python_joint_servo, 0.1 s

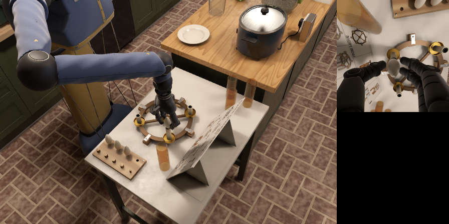R joints 97 45 -116 107 -68 -2 -9, 717 -281 164, 1 0 -100, -94 34 -1, 34, tips 0 -29 177, 15 28 178, -15 28 178. Torso joints 843. Base. Camera 1180 -1000 1255, -34 54 -77, 88 46 -7
arm.servo_j([1.698, 0.781, -2.031, 1.874, -1.191, -0.036, -0.155])
arm.gripper.move(0.034)
arm.move_thumb(0.000, -0.029, 0.177)
arm.move_index(0.015, 0.028, 0.178)
arm.move_middle(-0.015, 0.028, 0.178)
torso.move(0.843)
base.move(0.000, 0.000, 0.000)

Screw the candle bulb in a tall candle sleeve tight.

arm.servo_j([1.701, 0.780, -2.039, 1.873, -1.182, -0.030, -0.564])
arm.move_index(0.015, 0.027, 0.178)
arm.move_middle(-0.015, 0.029, 0.178)
torso.move(0.844)
